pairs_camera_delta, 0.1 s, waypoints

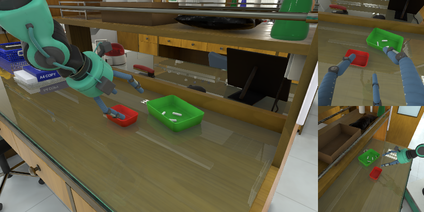R -107 -21 661, 38 34 86, 86 -48 -20, 100. Camera 1321, 0 -89 -45

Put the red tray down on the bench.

position x=-7 y=-12 z=-20 rotation rx=-0.5 ry=-0.1 rz=-0.1
